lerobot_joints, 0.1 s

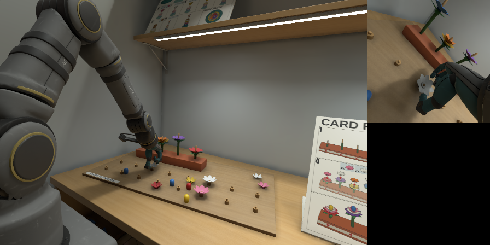R joints -27 26 -12 117 -9 1 18, 508 125 25, 0 0 -100, 99 15 0, 29, tips 13 11 91, 13 68 92, 5 37 62. Torso joints 498. Base. Camera -11 -340 314, 83 54 -16, 55 -83 5
{"j1.pos": -26.5, "j2.pos": 26.0, "j3.pos": -12.0, "j4.pos": 117.2, "j5.pos": -9.1, "j6.pos": 0.7, "j7.pos": 17.8, "grip.pos": 36, "thumb_x.pos": 12.6, "thumb_y.pos": 10.5, "thumb_z.pos": 90.9, "index_x.pos": 13.2, "index_y.pos": 67.7, "index_z.pos": 91.6, "middle_x.pos": 5.4, "middle_y.pos": 36.5, "middle_z.pos": 61.9, "t1.pos": 497.9, "forward.pos": 0.0, "left.pos": 0.0, "turn_left.pos": 0.0}

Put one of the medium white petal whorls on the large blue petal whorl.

{"j1.pos": -26.5, "j2.pos": 26.1, "j3.pos": -12.0, "j4.pos": 117.3, "j5.pos": -9.1, "j6.pos": 0.6, "j7.pos": 17.8, "grip.pos": 32, "thumb_x.pos": 13.6, "thumb_y.pos": 13.6, "thumb_z.pos": 90.9, "index_x.pos": 13.2, "index_y.pos": 64.7, "index_z.pos": 91.6, "middle_x.pos": 5.4, "middle_y.pos": 36.5, "middle_z.pos": 62.0, "t1.pos": 497.9, "forward.pos": 0.1, "left.pos": 0.0, "turn_left.pos": 0.0}
